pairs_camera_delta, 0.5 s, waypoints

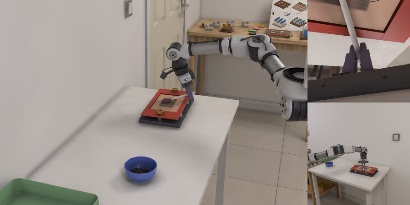R 165 -30 1929, 33 84 43, -15 -40 90, 7. Base. Camera 825, 0 -91 -41

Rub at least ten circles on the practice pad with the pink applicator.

position x=+34 y=-9 z=+22 rotation rx=+0.6 ry=+0.6 rz=-1.5 grip=-7 | base forward=+0 left=+0 turn_left=+0.0
